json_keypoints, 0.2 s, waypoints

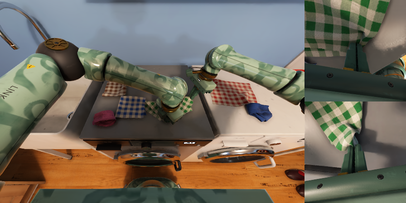R 520 -206 897, -6 20 -98, 95 31 1, 3. L 405 -67 864, 7 -2 -100, -82 -57 -5, 1. Base. Head 0 52. Camera 170 0 1296, 62 0 -78, 0 -100 0
{"right": {"points": [527.5, -229.6, 1014.9, 509.7, -209.2, 897.4, 531.2, -202.2, 897.5]}, "left": {"points": [396.5, -65.2, 984.1, 396.0, -73.4, 863.9, 413.3, -61.3, 864.9]}, "base": [0.0, 0.0, 0.000], "head": [0.001, 0.902]}

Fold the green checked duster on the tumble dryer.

{"right": {"points": [524.9, -233.5, 1027.6, 507.0, -213.0, 910.2, 528.6, -206.0, 910.3]}, "left": {"points": [405.0, -53.4, 1002.0, 401.9, -63.2, 881.7, 422.6, -48.7, 882.7]}, "base": [0.2, -0.8, 0.000], "head": [0.004, 0.902]}
